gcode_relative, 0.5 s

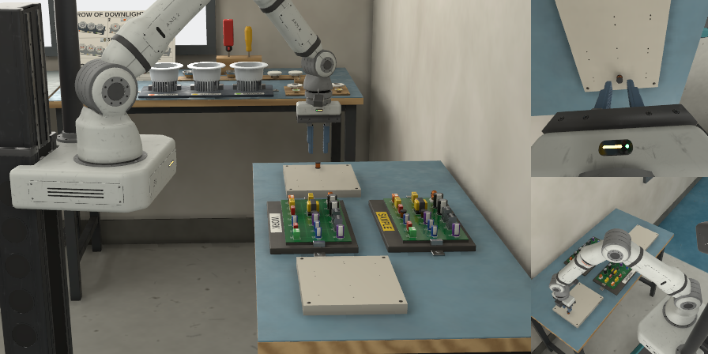R 505 351 73, 0 -1 -100, -99 -16 0, 27. Base. Camera 670 -1866 680, -13 95 -29, 99 13 -1

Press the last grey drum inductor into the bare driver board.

G91 G1 X-0.3 Y2.3 Z-6.7
